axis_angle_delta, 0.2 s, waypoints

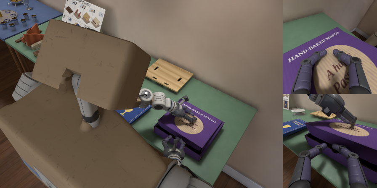R 410 -57 852, 82 45 -34, 48 -88 0, 14, tips 0 -16 146, 0 14 146. L 575 -70 867, 56 -59 -58, -65 -75 13, 16, tips 0 16 145, 0 -16 146. Base. Camera -176 -277 1771, 57 41 -72, 60 -80 2

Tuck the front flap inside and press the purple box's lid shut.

right position: 0.2 -0.1 0.0; rotation: -0.65 -0.16 -0.75 0.1; gripper: 2.5; thumb: 0.0 0.0 0.0; index: 0.0 1.1 0.3
left position: -0.1 0.1 -0.3; rotation: 0.78 0.55 -0.29 0.5; gripper: 1.9; thumb: 0.0 0.2 0.1; index: 0.0 0.0 0.0
base: 0.0 0.0 0.0
